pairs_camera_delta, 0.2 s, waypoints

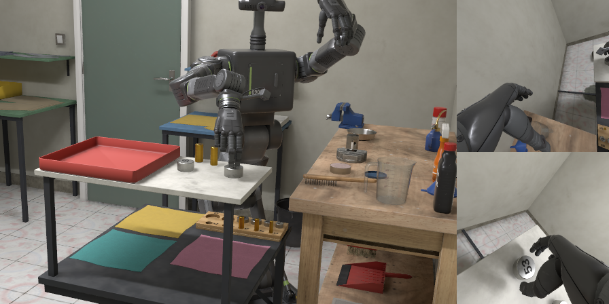R 15 19 1529, -3 97 25, 2 25 -97, 64, tips 15 7 124, 24 86 126, 6 87 126, -10 40 66, -22 39 60. L 323 -356 1771, -3 97 25, -41 -24 88, 96, tips 15 12 123, 21 -106 124, 4 -106 125, -13 -107 122, -28 -104 102. Base. Camera 767, 3 -97 -25

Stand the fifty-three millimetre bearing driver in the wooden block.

R: position x=-1 y=+14 z=+2 rotation rx=-0.1 ry=+0.0 rz=+0.0 grip=-1 thumb thumb_x=+0 thumb_y=+0 thumb_z=+0 index index_x=+0 index_y=-1 index_z=+0 middle middle_x=+0 middle_y=+0 middle_z=+0 ring ring_x=+0 ring_y=+0 ring_z=+0 little little_x=+0 little_y=+0 little_z=+0 | L: position x=+0 y=+0 z=+0 | base forward=+0 left=+0 turn_left=+0.0
